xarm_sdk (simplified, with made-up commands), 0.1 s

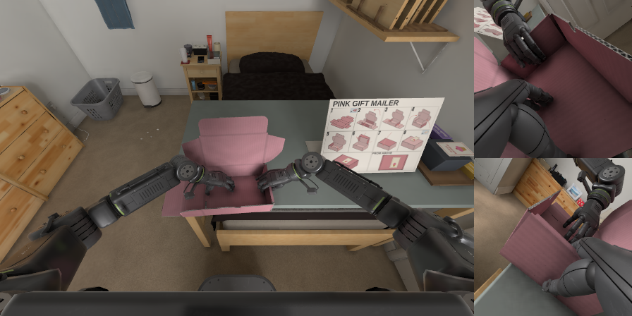R 448 -124 821, 1 17 -99, -4 98 17, 18, tips 12 37 105, 17 65 105, 3 69 105, -10 64 101, -24 91 84. L 448 67 813, 1 -2 -100, -19 98 -2, 81, tips 14 6 103, 18 -88 105, 4 -90 105, -11 -91 102, -23 -88 86. Base. Head 0 52. Camera 126 0 1436, 62 0 -79, 0 -100 0
right.set_servo_cartesian([447.6, -124.2, 821.4, 170.2, 1.0, -177.9])
right.set_gripper_position(189)
right.move_thumb(11.8, 36.6, 104.9)
right.move_index(17.5, 65.5, 104.7)
right.move_middle(3.4, 68.8, 104.8)
right.move_ring(-10.0, 63.8, 101.5)
right.move_little(-24.2, 90.7, 83.9)
left.set_servo_cartesian([447.7, 67.3, 813.2, -178.8, 0.3, -168.9])
left.set_gripper_position(850)
left.move_thumb(13.9, 6.4, 102.7)
left.move_index(17.6, -87.7, 104.7)
left.move_middle(3.9, -89.7, 105.0)
left.move_ring(-10.7, -90.5, 101.9)
left.move_little(-23.5, -87.5, 85.9)
base.move(0.0, 0.0, 0.0)
head.move(0.0, 52.0)

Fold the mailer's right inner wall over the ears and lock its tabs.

right.set_servo_cartesian([446.6, -125.5, 823.6, 170.0, -0.1, -178.2])
right.set_gripper_position(212)
right.move_thumb(11.8, 35.6, 104.9)
right.move_index(17.5, 67.5, 104.7)
right.move_middle(3.3, 70.8, 104.8)
right.move_ring(-10.0, 65.8, 101.5)
right.move_little(-23.9, 89.4, 84.1)
left.set_servo_cartesian([446.0, 68.7, 805.7, -179.4, -0.2, -168.9])
left.set_gripper_position(845)
left.move_thumb(16.2, 6.9, 102.8)
left.move_index(17.8, -89.3, 103.8)
left.move_middle(4.6, -86.1, 106.5)
left.move_ring(-10.8, -90.4, 101.9)
left.move_little(-23.4, -87.6, 86.1)
base.move(0.0, -0.1, 0.0)
